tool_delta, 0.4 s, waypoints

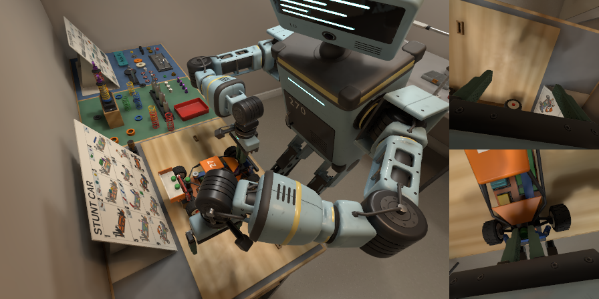R 83 622 543, 0 100 -1, -47 0 88, 15. L 1 584 237, 0 100 0, -88 0 -48, 110. Base. Camera 742, 3 73 68, 100 -4 0

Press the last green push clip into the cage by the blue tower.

R501500498500500500515 L500500501 B500500500
